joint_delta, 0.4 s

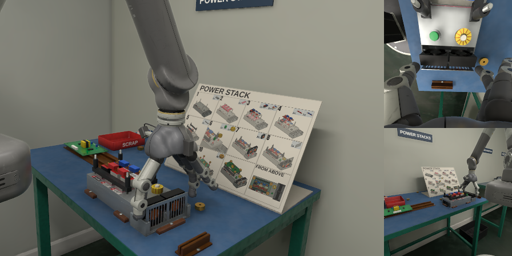R joints 54 24 25 132 -30 32 -5, 399 -201 67, 1 0 -100, 97 -25 1, 134, tips 0 -80 176, 30 122 160, 0 77 178, -30 120 161. Torso joints 748. Base. Camera -133 -564 391, 84 49 -24, 52 -85 6

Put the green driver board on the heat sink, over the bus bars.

R547441568495527576440490t500508500i500502497m500493500r500505496 B500500500
